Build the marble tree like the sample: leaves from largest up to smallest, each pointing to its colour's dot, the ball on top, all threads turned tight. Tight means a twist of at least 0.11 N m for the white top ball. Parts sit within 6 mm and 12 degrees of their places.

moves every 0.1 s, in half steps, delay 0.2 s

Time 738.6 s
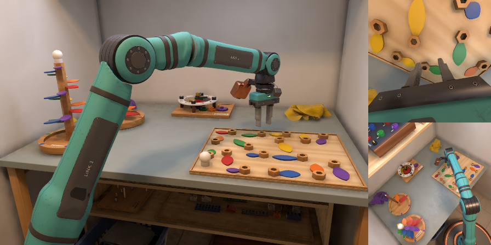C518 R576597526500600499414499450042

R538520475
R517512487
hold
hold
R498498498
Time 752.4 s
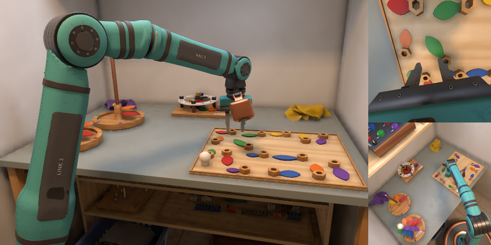C518 R546597513500600502600500490042

R519514486
hold
hold
hold
hold
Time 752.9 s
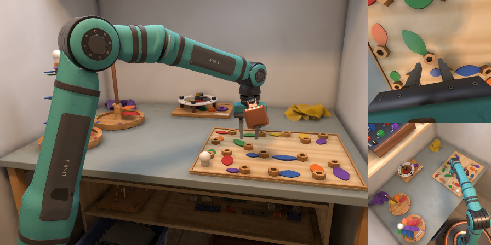C518 R555601506500600500599500487042

R498520500
R498538502500498500500
R496546501
R498536500
R497520497
R498508498500500500488
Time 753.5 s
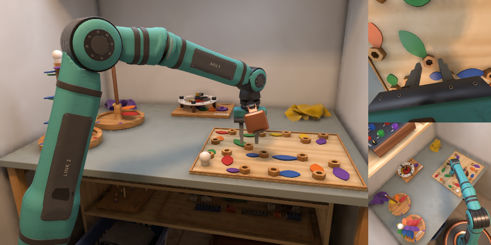C518 R555606507500600500599500487042

hold
R498496500
hold
hold
hold
R493474503
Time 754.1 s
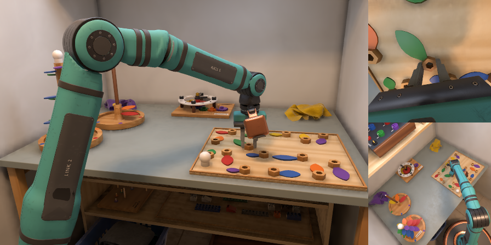C518 R555609506500600499599500487032

R484450509
R465418521500498500500
R445402535500494500500
R426390549500490500500
R414386559502486500500
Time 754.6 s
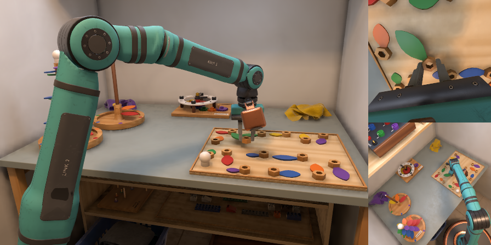C518 R552601509500600499599500488032

R404388565502484500500
R399390568502480500500
R395396571500478500500
R392400573500476500500
R390404574500476500500
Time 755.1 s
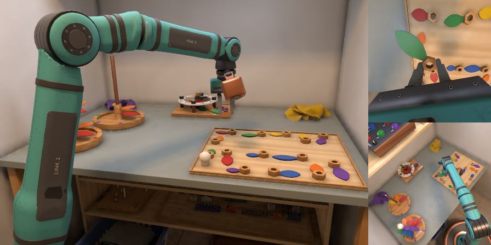C518 R534579521500600500600500499032

R387406576502476500500
R385408576502474500500
R385410577502472500500
R385412579502472502500
R383416579502472502500
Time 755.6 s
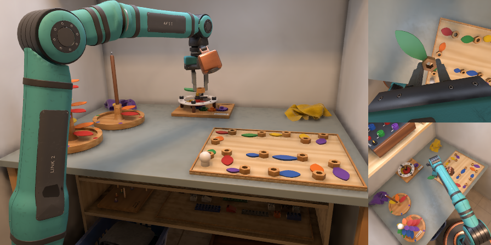C518 R511559537501600500599499516032

R380420581502472502500
R380422581502472500500
R378424582500472500500
R377428584500472500500
R376430584500472502500
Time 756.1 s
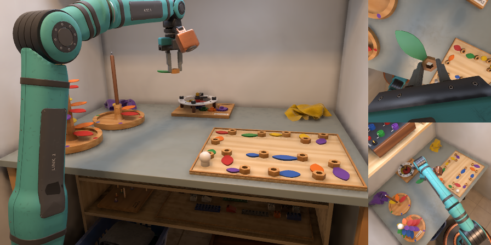C518 R487543554501600500593499536032

R375436586502472502500
R375440586502474502500
R373444585502474500500
R371450587502476500500
R368454588502476502500
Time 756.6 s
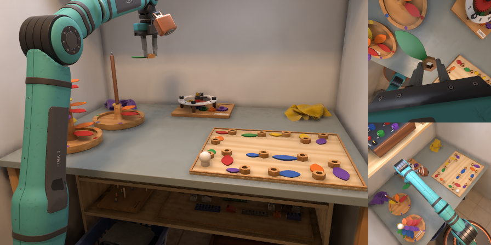C518 R461529572500600500584500554032

R368462590502478502500
R370470591502480502500
R376482584500484500500
R387492576500486500500
R407500562500490502500
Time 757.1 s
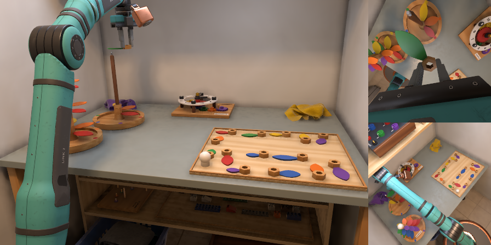C518 R434521591500600501575499567032

R431504546502494502500
R457504530
R474502515
hold
hold
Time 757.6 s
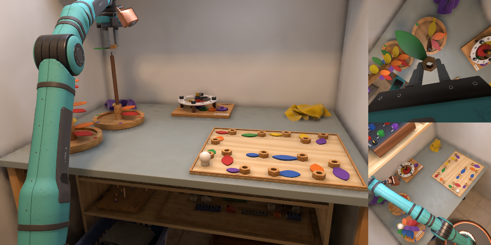C518 R418521602500600500571499571032

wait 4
R503498497
hold
R503498497
hold
hold
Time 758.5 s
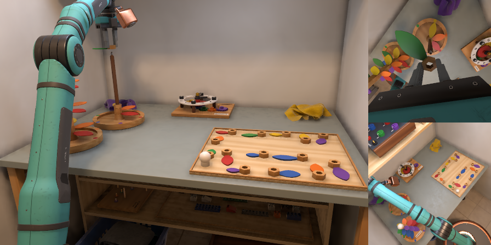C518 R417522603500600501571500571032

R493506515498498500500
R485516530
R485530532
R492538519
R498536502
R501538496
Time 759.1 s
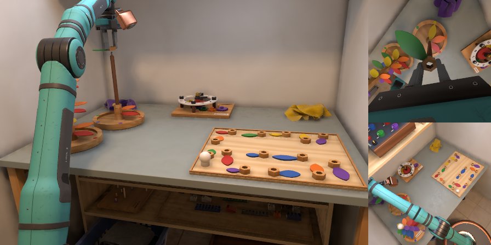C518 R415524607500600500570500571032

R501540496
R500544498503500503500
R500546498514500513500
R498548498527500526500
R500546498537500537500
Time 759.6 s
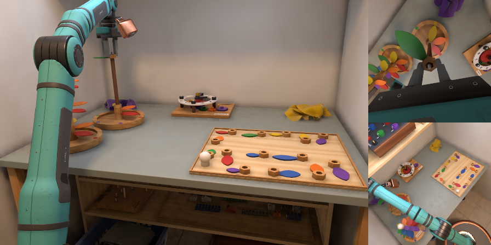C518 R415533607500600500570500571032

R500544498542500542500
R500548500544500542500
R500556500544500542500
R498574500544500542500
R500592500542500542500
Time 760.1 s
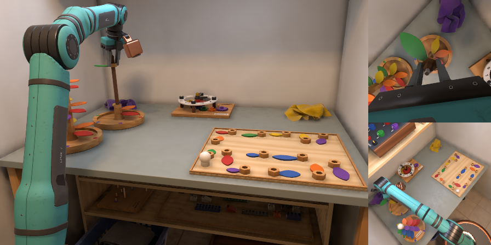C518 R415544607476594523570500572032

R500618498530502531500
R500634498
R500646498
R500644498
R500618498
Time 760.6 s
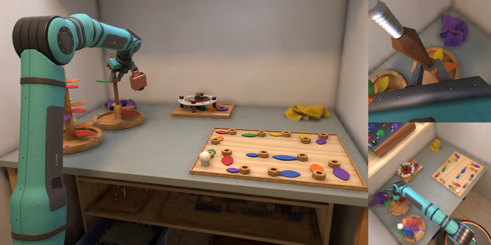C518 R414564608454577545570500571032

R500582498
R500544498
R500520498500500498510
hold
hold
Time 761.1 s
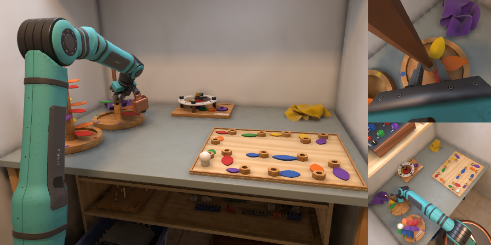C518 R414587608454576545570500571032

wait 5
R498496498
hold
hold
R514492481
R535486462
R566482439498502500500
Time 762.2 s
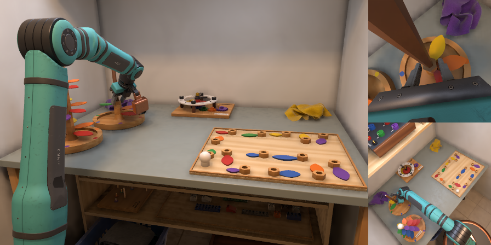C518 R414588608455577545570499571042

R592482424496506499500
R615488412495510497500
R629494403493514494500
R638498401490518492500
R640500399488520489500
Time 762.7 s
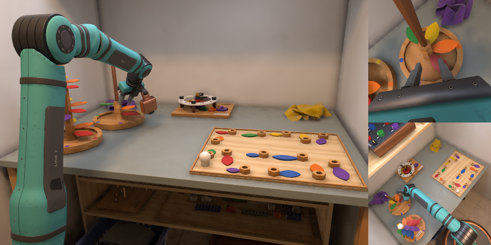C518 R428585596456578545572500569042

R642502402488522489500
R642502400486524489500
R642504400484526488500
R642504400484526488500
R642506400482528488500
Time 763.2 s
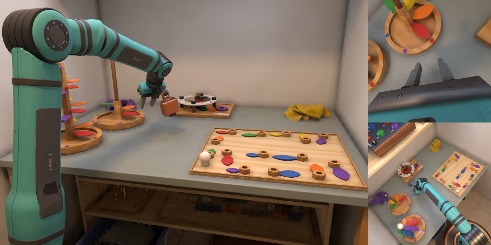C518 R457586576467583545581500559042

R642506400482530490500
R643506398482530490500
R643506398481530492500
R643506398479530491500
R643508398479532491500
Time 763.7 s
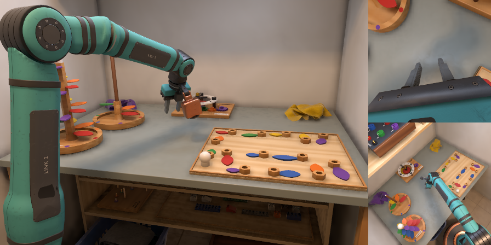C518 R487587556481590540591501541042

R643508398477532491500
R641508397479532493500
R641508397478532495500
R641510397478530495500
R641508397478530497500
